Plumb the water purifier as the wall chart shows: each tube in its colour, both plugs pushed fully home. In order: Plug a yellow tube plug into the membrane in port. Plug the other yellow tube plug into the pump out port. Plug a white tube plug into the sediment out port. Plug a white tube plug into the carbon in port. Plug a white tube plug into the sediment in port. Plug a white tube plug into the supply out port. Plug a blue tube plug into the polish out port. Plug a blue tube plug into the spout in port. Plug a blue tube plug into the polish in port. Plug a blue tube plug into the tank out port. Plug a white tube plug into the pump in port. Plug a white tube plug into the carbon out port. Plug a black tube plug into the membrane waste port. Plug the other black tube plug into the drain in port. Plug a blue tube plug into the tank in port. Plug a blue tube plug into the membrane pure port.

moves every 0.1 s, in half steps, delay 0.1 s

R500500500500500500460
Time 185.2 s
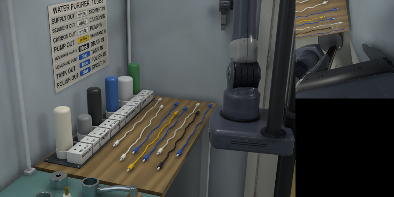C520 R589584718500600500525500597110e591522633

R492502499502496499460
R477504499504488495460
R453510497508476487460
R426518497510462480460
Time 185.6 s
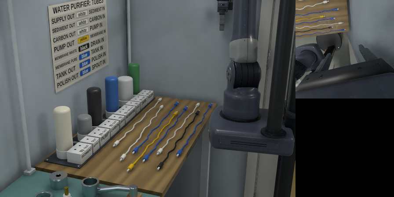C520 R586585718503600502518498598084e590522632

R404522494515452477460
R393522489517448475460
R391520486515448474464
R387520484515448474500
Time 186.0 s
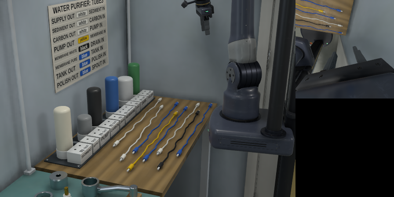C520 R564590716518597516481487597048e587521629

R387518481515448477500
R391516476515448477500
R401514476515452477500
R415510478512456479500
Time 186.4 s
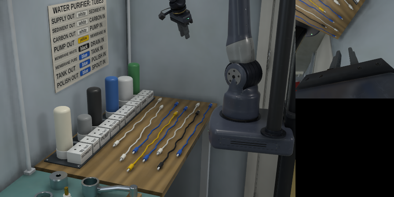C520 R540594711526589537443484580026e581522628

R438506483509466486500
R462504488506480491500
R480502493504490495500
R493500498502496499500
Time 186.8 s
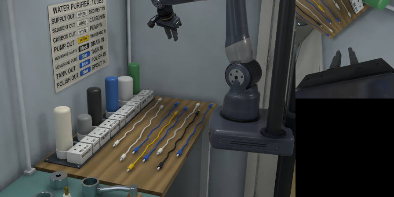C520 R528595708527584548425487565026e576522628

R500500500
hold
hold
hold
hold
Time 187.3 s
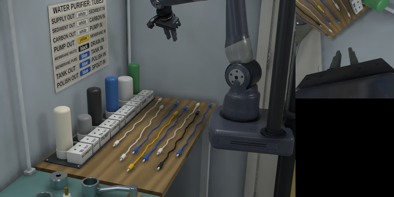C520 R527595708526584548425486564026e576522628

R503498500
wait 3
B495502495
B482506484
B468510471
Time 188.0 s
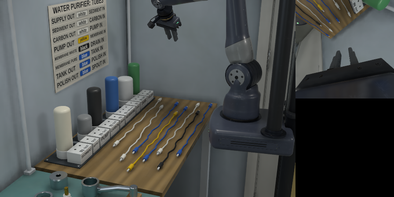C520 R529595708527584548425487565026e577522628

B458514463
R504498499 B458515462
B466512469
B479507480
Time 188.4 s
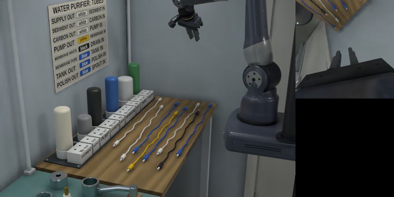C520 R556595705531584545433486573026e592522621

hold
hold
hold
hold
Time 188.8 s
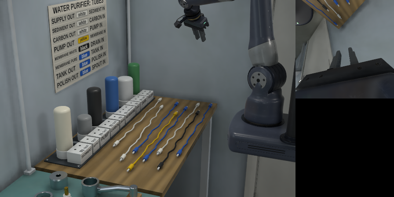C520 R560595704532584544434486574026e597522619

hold
R501502499
R500508500e500508500
R500518500e500520500
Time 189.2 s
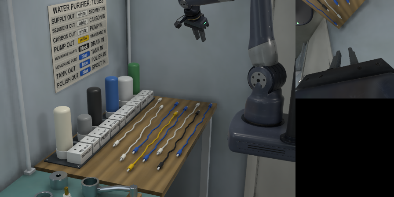C520 R560595704533584544434486574026e597522619

R500528500e500530500
R501536499e500538500
R503544500e500542500
R501550501e499542501
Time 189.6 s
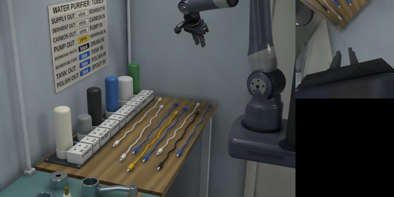C520 R560603704533584544434486574026e597528619

R500548500e497540503
R501542499e500540500
R501540499e500540500
R501536499e500540500
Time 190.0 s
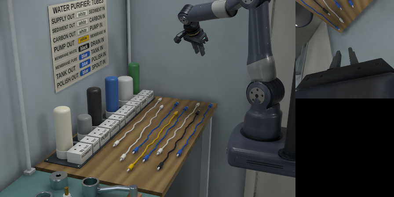C520 R560612704533584544434486574026e597537619

R500538500e500540500
R500542500e500540500
R501542501e500540500
R503536500e501540499
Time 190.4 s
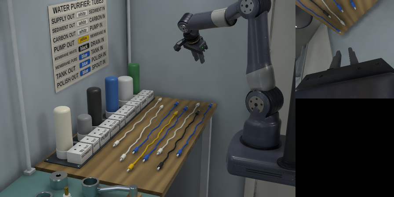C520 R560621704532584544434486574026e597546619

R501538499e501540499
R500538500e500540500
R500540500e500540500
R500538500e500540500
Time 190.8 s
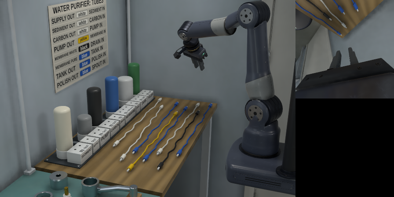C520 R560631704532584544434486574026e597555619

R501538499e500540500
R501540499e500540500
R500540500e500540500
R500540500e500540500
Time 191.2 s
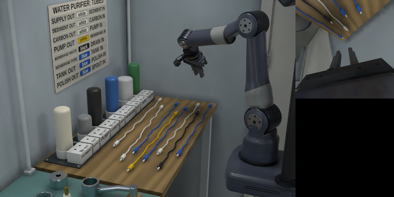C520 R560640704533584544434486574026e597564619

R500540500e500540500
R501536501e500540500
R503538500e501540499
R501538499e501540499
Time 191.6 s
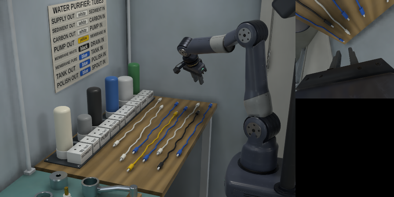C520 R560647704533584544434486574026e597573619

R500532500e501540499
R500524500e501536499
R500516500e501522499
hold
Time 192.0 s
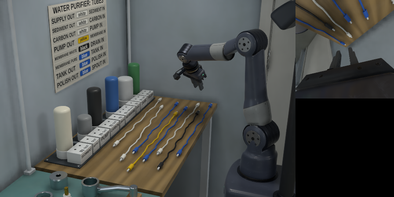C520 R560654704533584544434486574026e597581619

hold
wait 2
R499502499
R487504490500494497500
R471508476503488494500
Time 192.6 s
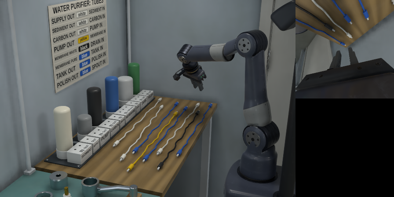C520 R560655704532584544434486574026e597582619

R441516454506480489500
R416526437507472485500
R406534430507466482500
R407538431507464482500
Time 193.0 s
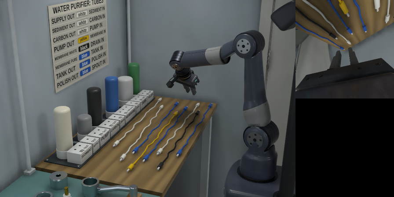C520 R551658697532580551425489565026e593583617

R424538443506468483500
R448534461504472487500
R468526476503480492500
R482518487501488493500
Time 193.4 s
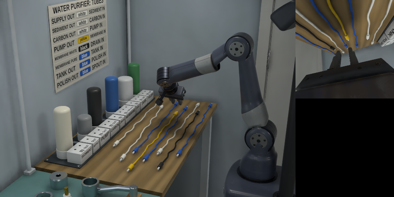C520 R532666683529573562411497545026e585584615

R492510494500494497500
R497506497
hold
hold
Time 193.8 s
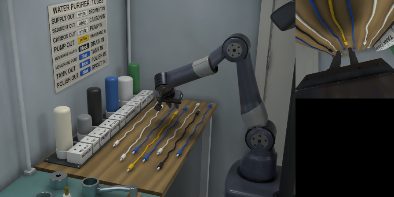C520 R529670680526571566407500537026e582585615

hold
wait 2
R504510518
R507522535
R509534544
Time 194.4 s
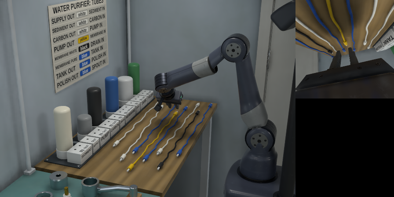C520 R529671683526571565407500537026e582585616

R509542541
R510544533
R507538521
R506526511
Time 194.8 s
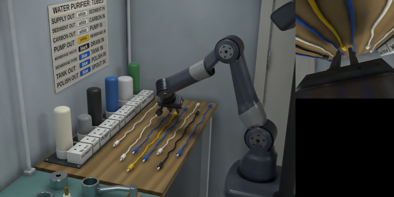C520 R530679690526571565407500537026e577588621

R504514504
hold
R501502499
R501502499500500500474
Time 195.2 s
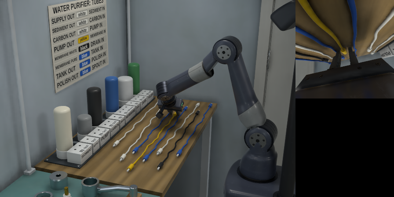C520 R531683692526571565407500537026e576589623

hold
hold
hold
hold
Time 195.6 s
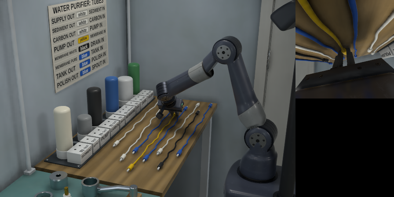C520 R531683692526571565407500537013e575589623

hold
R500488500
R499474499
R489456494499502504500
R479444490496508510500
R463440483490518524500
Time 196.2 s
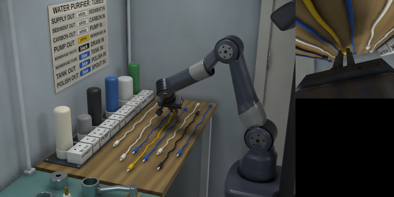C520 R530678691526571565407499537013e578588621

R451448475485528537500
R440456470483536545500
R435464468480538551500
R432470465478538552500
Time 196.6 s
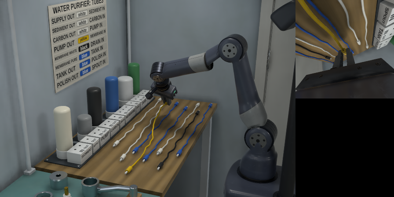C520 R519667686518583553419482556013e580587620

R430474465478540552500
R427480465477540553500
R424482468477540553500
R423484472477540553500
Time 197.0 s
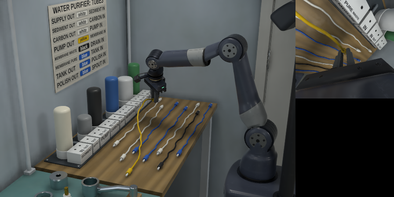C520 R504661678496593536450467580013e580587620

R421490477478540552500
R418494482480540554500
R418498488478540555500
R422502498478540555500
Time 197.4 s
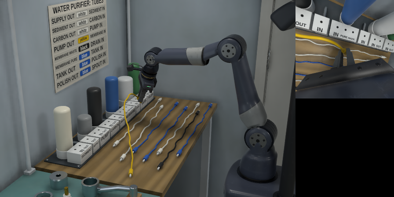C520 R486659672469592525490470595013e579587620

R429506505478538552500
R443510508481534546500
R459510509484532541500
R476508507490522530500
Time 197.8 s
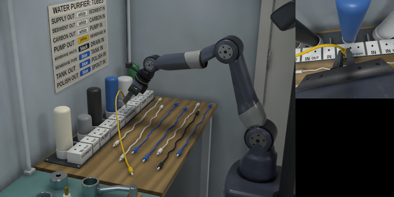C520 R470660672443579524526489596013e577588622

R486506506494512520500
R493502504497506508500
hold
R503500500500500500500
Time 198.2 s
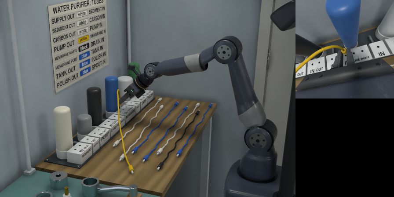C520 R466661673435571527538500593013e576589622

R503500500
hold
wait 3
R500504494499500504500
R500512492497500506500
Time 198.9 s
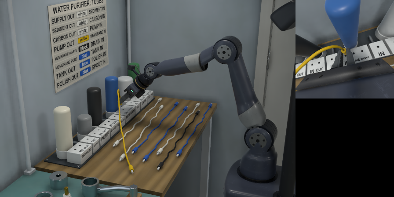C520 R466661673435571527538500593013e576589622

R500516492
R501516493
R501512496
R501508499
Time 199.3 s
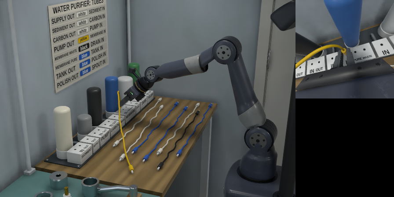C520 R466664672433570526538502593013e575589622

R500506500
R501506499
R501508499
R500510500
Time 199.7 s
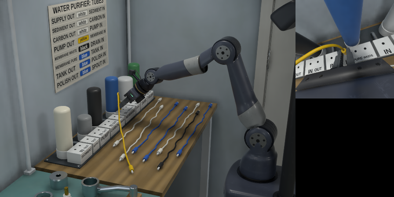C520 R466666672433570526538502593013e575589622

R500508500
hold
hold
R500514500
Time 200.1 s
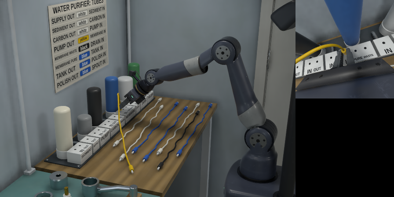C520 R466667671433569526538502592013e574589622

R500524500
R499528501
R499530501
R497528500
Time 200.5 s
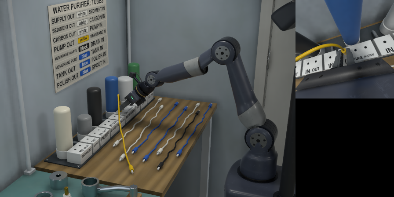C520 R466669672432569526538502593013e574590623

R499520501
R500508500
R500498500
R500496500
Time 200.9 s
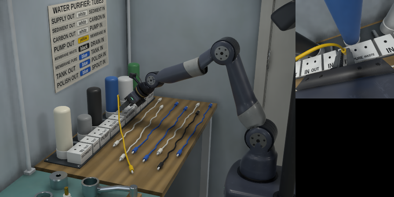C520 R466670672432569526538502592013e573590623

hold
hold
R501496499500500500513
hold
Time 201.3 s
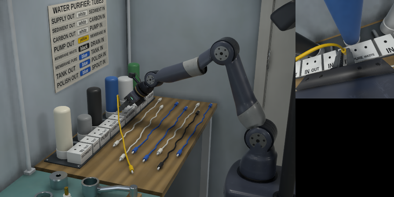C520 R466670672433570526538502592014e573590623

hold
hold
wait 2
R513492493
R528484483
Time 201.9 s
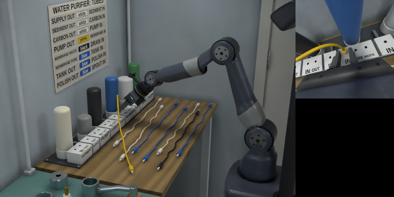C520 R466669671433570526538502593026e573590623

R544472459497502500500
R554468433494504497500
R549474404485510487500
R537482386472516477500
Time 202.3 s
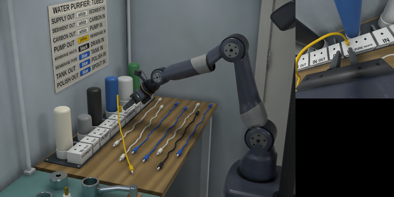C520 R474664663434571525539503592026e583585617

R520492377459524467500
R507498376451528461500
R497504371447530460500
R494504371447530460500
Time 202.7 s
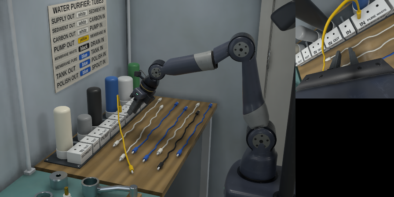C520 R480662637455589513556516581026e585584611

R493504370448530458500
R494506371450528460500
R493508370447530460500
R493510373447530460500
